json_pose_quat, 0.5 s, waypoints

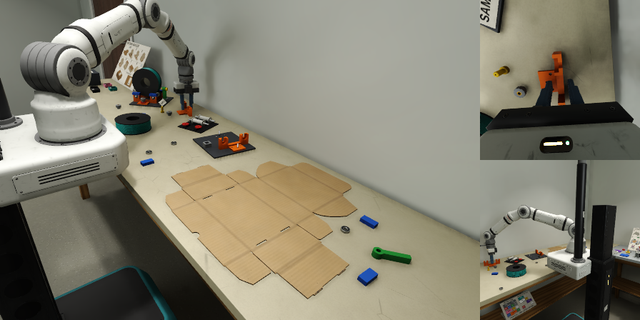R 626 413 849, -1 0 -100, 97 -23 -1, 30. Base. Camera -55 -822 1294, 57 68 -46, 78 -62 5
{"arm": {"position": [0.626, 0.413, 0.849], "rotation": [0.003, -0.785, -0.620, 0.002], "gripper": 0.030}, "base": [0.000, 0.000, 0.000]}

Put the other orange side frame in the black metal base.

{"arm": {"position": [0.625, 0.413, 0.839], "gripper": 0.000}}
